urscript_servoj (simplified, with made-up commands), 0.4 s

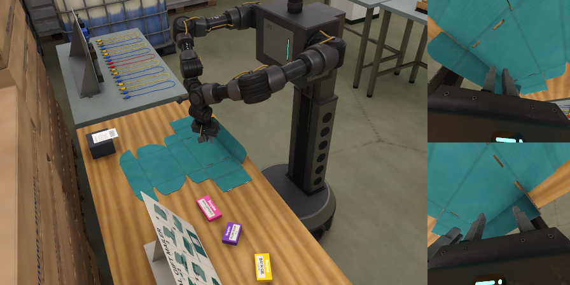R joints 93 9 -112 90 -64 10 23, 500 -60 104, -11 10 -99, -52 -85 -3, 60. L joints 91 11 -113 77 -59 24 19, 531 61 104, -24 -25 -94, 64 -76 4, 15. Torso joints 780. Base. Camera 1062 1253 1117, -33 -71 -62, -88 47 -7
right: servoj([1.6215, 0.1649, -1.9578, 1.5777, -1.1099, 0.1690, 0.3939])
right: rq_move(115)
left: servoj([1.5901, 0.1869, -1.9706, 1.3440, -1.0375, 0.4215, 0.3370])
left: rq_move(221)
set_torso([0.780])
set_base([0.000, 0.000, 0.0000])

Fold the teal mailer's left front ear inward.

right: servoj([1.5091, 0.0720, -1.9689, 1.1629, -1.0633, 0.4398, 0.2569])
right: rq_move(69)
left: servoj([1.6713, 0.3572, -2.0190, 1.9046, -1.0586, 0.0026, 0.4951])
left: rq_move(255)
set_torso([0.779])
set_base([0.000, 0.000, -0.0005])
